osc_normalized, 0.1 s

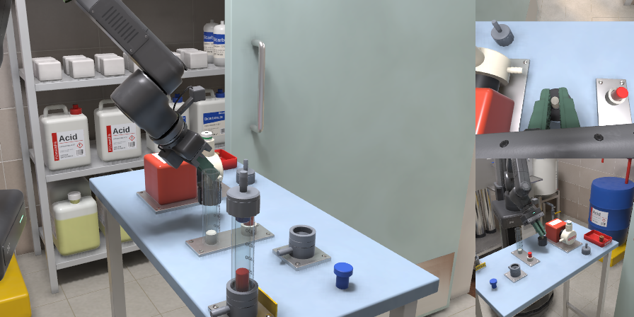R 562 -11 101, 60 29 -75, 44 -90 0, 10. Camera 419 -1001 470, 19 93 -32, 98 -19 1

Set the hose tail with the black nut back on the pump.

[0.007, 0.056, 0.118, 0.000, -0.001, 0.028, 0.99]
